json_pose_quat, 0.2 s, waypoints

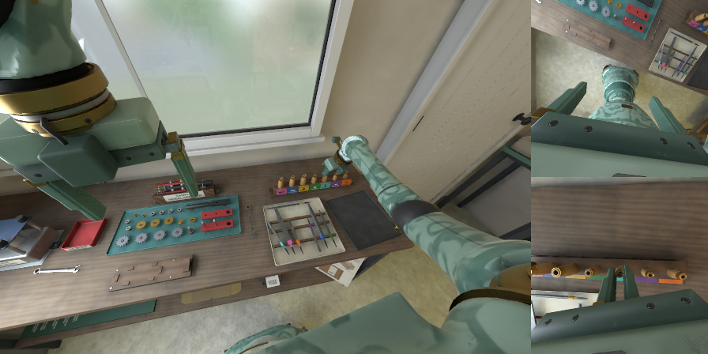R 597 -454 790, 36 4 -93, 11 -99 0, 13. L 335 89 1156, 1 -1 -100, 0 -100 1, 110. Base. Camera 147 -21 1350, 66 -21 -72, -30 -95 0
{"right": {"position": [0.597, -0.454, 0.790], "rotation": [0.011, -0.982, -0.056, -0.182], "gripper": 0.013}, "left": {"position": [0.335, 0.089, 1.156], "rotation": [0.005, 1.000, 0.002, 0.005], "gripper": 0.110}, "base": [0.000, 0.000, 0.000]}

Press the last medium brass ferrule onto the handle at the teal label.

{"right": {"position": [0.595, -0.453, 0.782], "rotation": [0.009, -0.984, -0.060, -0.166], "gripper": 0.000}, "left": {"position": [0.339, 0.086, 1.155], "rotation": [0.003, 1.000, 0.002, 0.001]}, "base": [0.000, 0.000, -0.001]}
